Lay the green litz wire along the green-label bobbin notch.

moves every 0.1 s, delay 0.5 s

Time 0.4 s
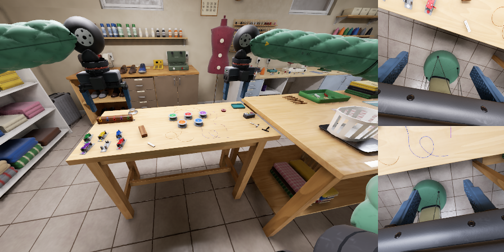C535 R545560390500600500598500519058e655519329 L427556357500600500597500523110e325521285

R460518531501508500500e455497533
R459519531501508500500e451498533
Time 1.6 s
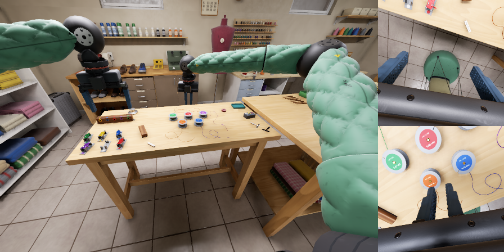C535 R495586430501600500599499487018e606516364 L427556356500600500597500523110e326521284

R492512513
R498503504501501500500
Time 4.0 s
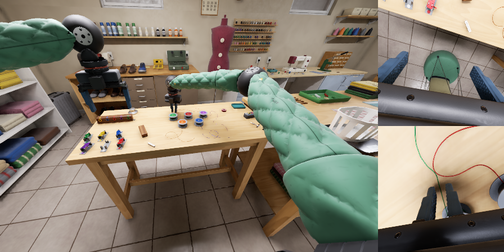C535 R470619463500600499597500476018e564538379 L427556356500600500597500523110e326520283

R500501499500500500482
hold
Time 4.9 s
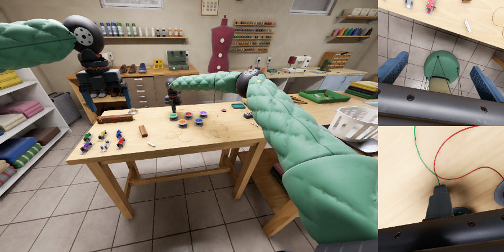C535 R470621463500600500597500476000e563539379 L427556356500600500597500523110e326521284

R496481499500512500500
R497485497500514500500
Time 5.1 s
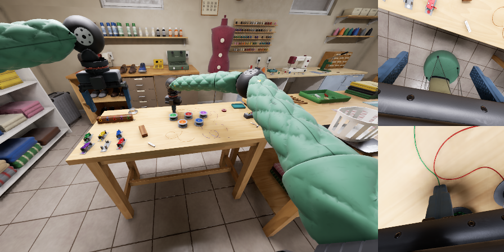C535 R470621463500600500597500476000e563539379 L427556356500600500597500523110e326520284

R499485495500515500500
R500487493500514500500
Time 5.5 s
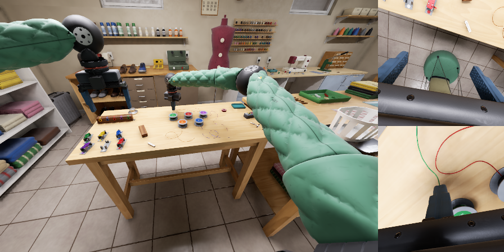C535 R469612464500600500594500465000e562535379 L427556356500600500597500523110e326521283

hold
R501498499
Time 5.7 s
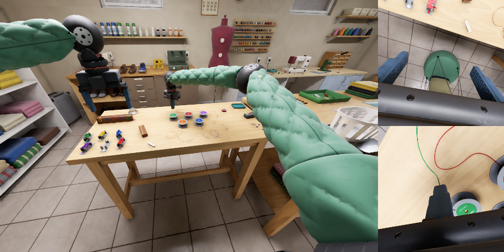C535 R468610463500600500590500457000e562534378 L427556356500600500597500523110e326521283

hold
hold
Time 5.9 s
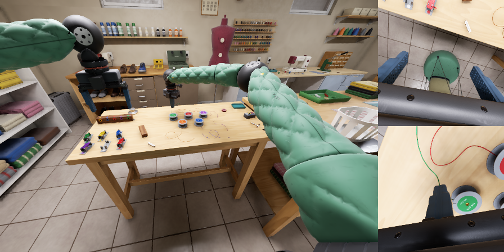C535 R468607461500600500584500446000e563531378 L427556356500600500597500523110e326520283

hold
hold
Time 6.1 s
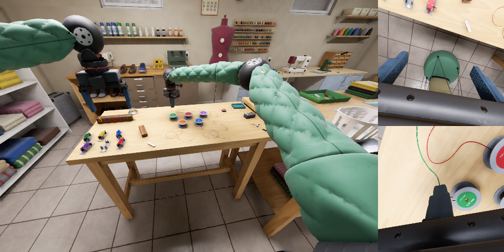C535 R468607461500600500582500443000e563530378 L427556356500600500597500523110e326520283

R501497498
hold
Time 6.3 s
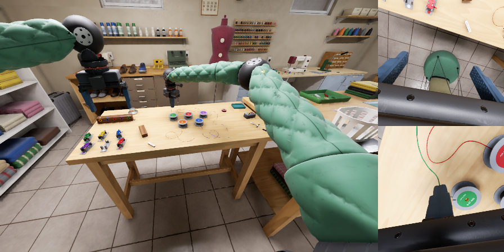C535 R468607461500600499582499443000e563530378 L427556356500600500597500523110e326521283

hold
R501498499
hold
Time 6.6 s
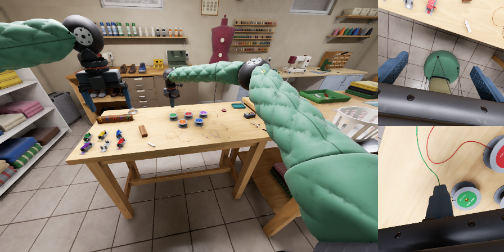C535 R468607461500600499583499444000e563530377 L427556356500600500597500523110e326521283

R501498498501501500500
R503496495501504501500
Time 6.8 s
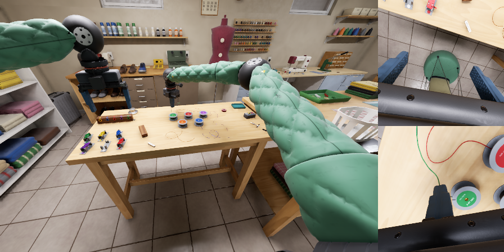C535 R468606461500600499583499444000e563530377 L427556356500600500597500523110e326521283

R506493492500506501500
R508492489500508500500 L502498499
R507493488500510500500
R504494486500511500500
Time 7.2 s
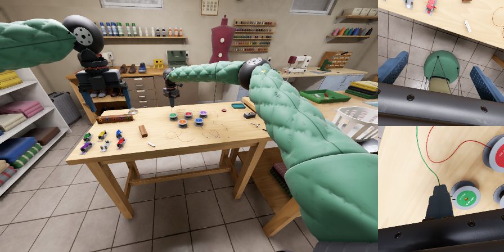C535 R468606461500600500582499443000e563530377 L427556356500600500597500523110e326521283

R501494485500512500500
R500495485500513500500
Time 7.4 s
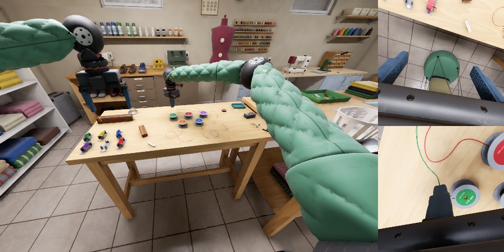C535 R469605459500600500580500440000e564529377 L427556356500600500597500523110e326520283

R499497485500514500500
R497497485500514500500
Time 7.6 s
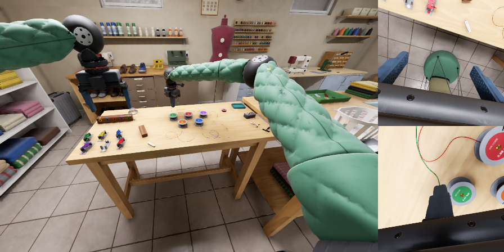C535 R470604457500600500576500435000e566527377 L427556356500600500597500523110e326520283

R496498486500514500500
R497499487499514500500
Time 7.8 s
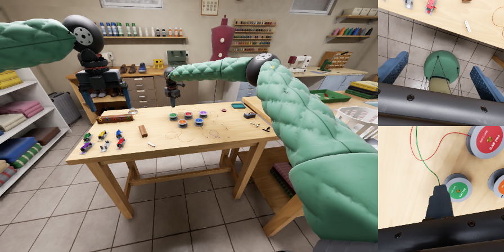C535 R470603454500600500570500429000e569526376 L427556356500600500597500523110e326521283

R499500488499513501500
R501501490500510501500e495501501
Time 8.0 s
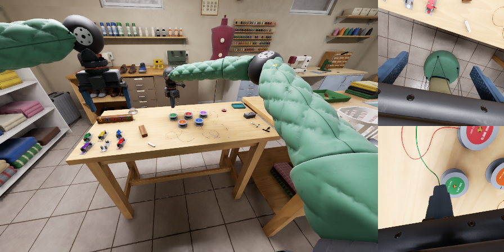C535 R470603451500600501563500422000e570524376 L427556356500600500597500523110e326521283

R501500492500507500500
hold
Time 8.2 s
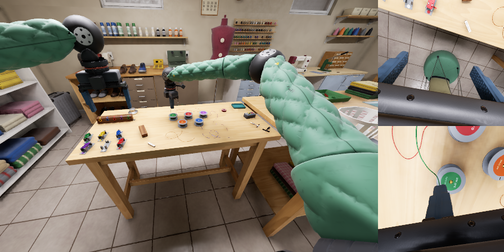C535 R469603448500600501554500416000e571523375 L427556356500600500597500523110e326521283

R501498498500501500500
hold
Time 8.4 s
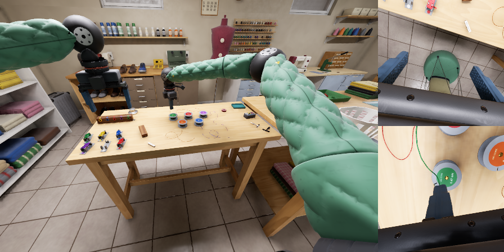C535 R468603446500600500545500411000e571522375 L427556356500600500597500523110e326521283

hold
R506499498500506500500
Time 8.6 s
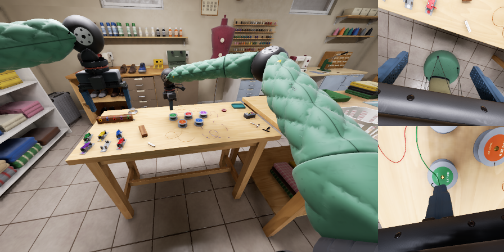C535 R468603444500600500537500407000e572520374 L427556356500600500597500523110e326521283

R511500496500512500500
R514501496500515500500
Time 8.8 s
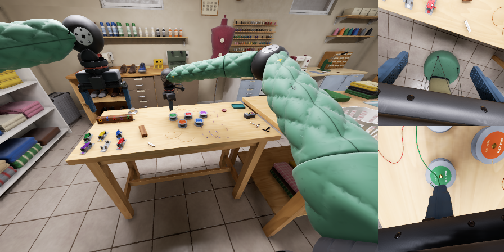C535 R468603443500600500536500407000e572519374 L427556356500600500597500523110e326521283

R515503497500516500500
R514505497500517500500
R513507497500517500500
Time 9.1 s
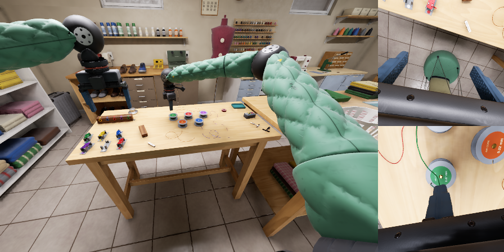C535 R468603443500600500536500407000e572519374 L427556356500600500597500523110e326521283

R511508497500517500500
R511509498500518500500
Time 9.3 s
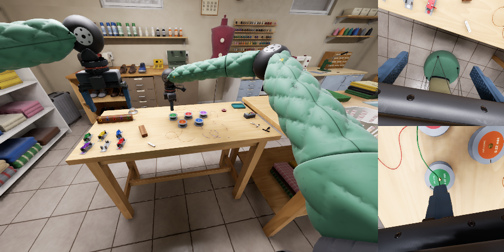C535 R471604442500600500525500403000e575518373 L427556356500600500597500523110e326521283

R509509498500517500500e496505502
R507509499500516500500e494506503
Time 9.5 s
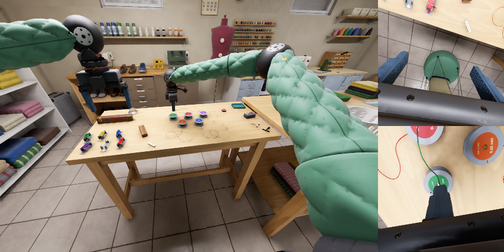C535 R474605442500600500513500401000e577518373 L427556356500600500597500523110e326521283

R505508499500515500500e493506503
R504507499500513500500e494507503
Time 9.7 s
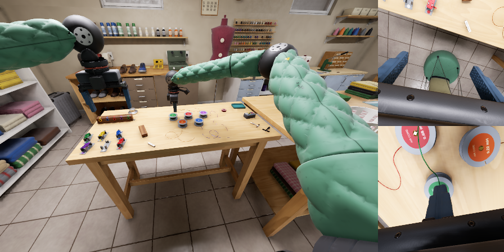C535 R475606442500600500504500400000e578518373 L427556356500600500597500523110e326521283

hold
R502500500500502500500
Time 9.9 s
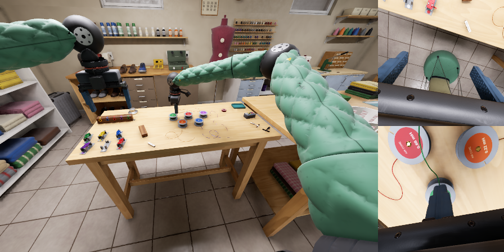C535 R478609441500600500486500401000e580518372 L427556356500600500597500523110e326521283

hold
hold
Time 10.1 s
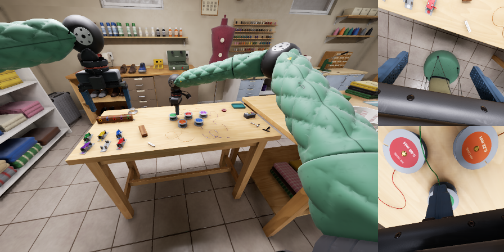C535 R479611441500600500478500402000e580518372 L427556356500600500597500523110e326521283

R501498499500500500516
hold
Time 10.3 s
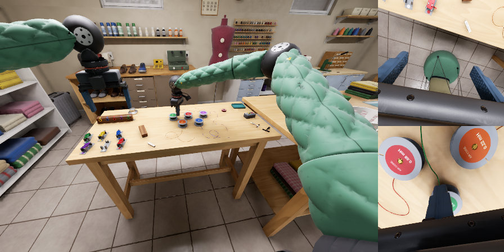C535 R479613441500600500467500406000e580518372 L427556356500600500597500523110e326521283

hold
hold
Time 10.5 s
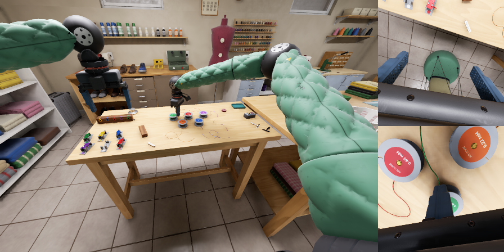C535 R480613441500600500466500406000e580518373 L427556356500600500597500523110e326521283

R501497499
R501490499
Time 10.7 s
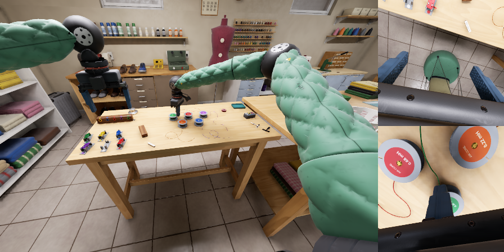C535 R480613441500600500466500406000e580518373 L427556356500600500597500523110e326521283

R501481499501500500540
R501470499501500500540
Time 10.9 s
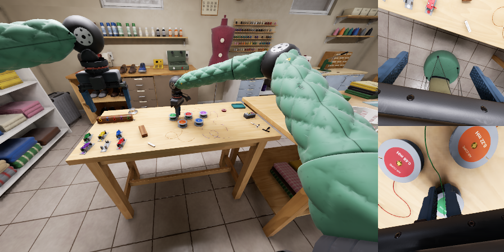C535 R480613441500600500466500406016e580518373 L427556356500600500597500523110e326521283

R501461499500500500540
R501457499500500500540
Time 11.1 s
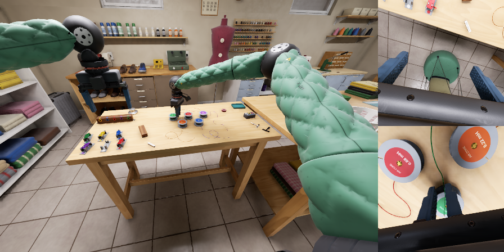C535 R480613441500600500466500406016e580518373 L427556356500600500597500523110e326521283

R501459499500500500540e494489497
R501466499500500500540e493491498
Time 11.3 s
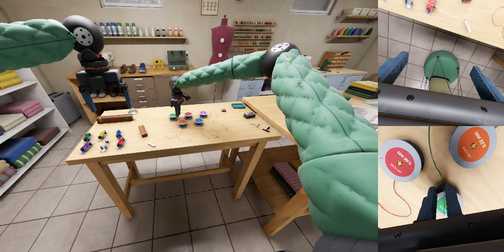C535 R480611441500600500466500406016e580516372 L427556356500600500597500523110e326521283

R501473499500499500528e492495500
R501485499
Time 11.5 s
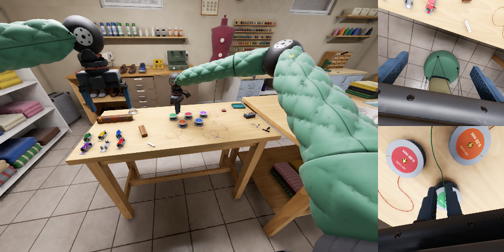C535 R480606441500600501466501406021e581515371 L427556356500600500597500523110e326521283

hold
hold
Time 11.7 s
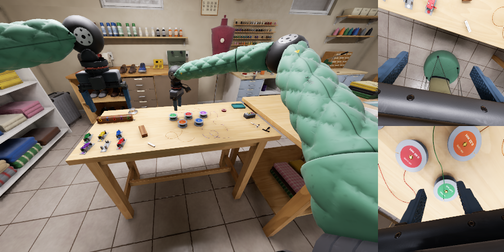C535 R480597441500600501466501406062e581511370 L427556356500600500597500523110e326521283

hold
hold
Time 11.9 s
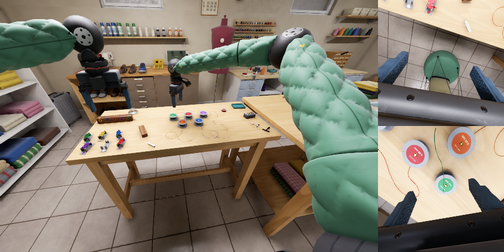C535 R480589441500600501466501406101e582508369 L427556356500600500597500523110e326521284

hold
hold
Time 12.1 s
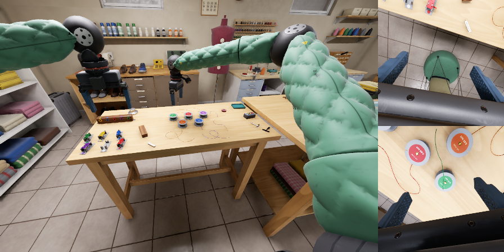C535 R480586441500600501467501406110e582506368 L427556356500600500597500523110e326521284

hold
hold
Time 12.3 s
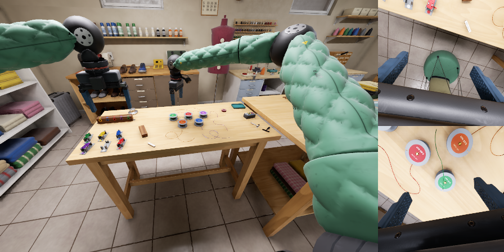C535 R480586441500600500467500406110e582506368 L427556356500600500597500523110e326521283

hold
hold
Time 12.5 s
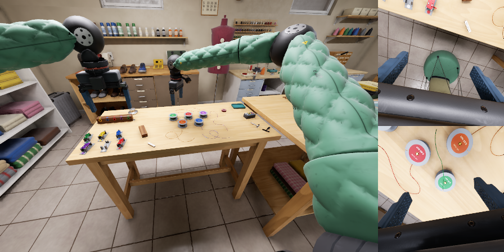C535 R480586441500600500467500406110e582506368 L427556356500600500597500523110e326521283

hold
hold
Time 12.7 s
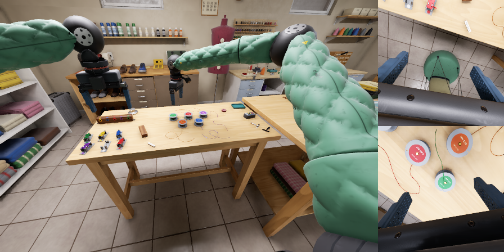C535 R480586441500600501467501406110e582506368 L427556356500600500597500523110e326521284

hold
hold
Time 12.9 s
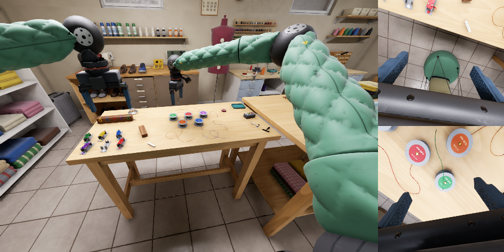C535 R480586441500600501467501406110e582506368 L427556356500600500597500523110e326521284

done
